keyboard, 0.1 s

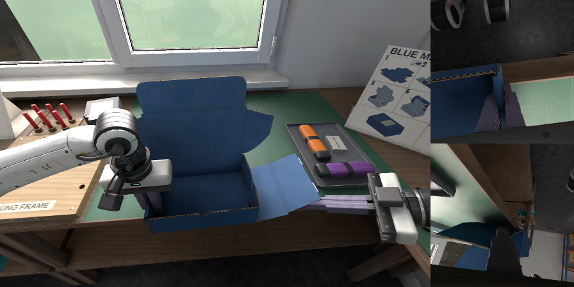R 230 419 233, -83 48 30, -29 10 -95, 0. L -151 453 232, 1 100 1, -99 1 -10, 9. Base. Head -5 43. Camera 1229, 0 69 73, 100 0 0

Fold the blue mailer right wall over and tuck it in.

R> a8 r6 w3 i8 q6 z40 L> x2
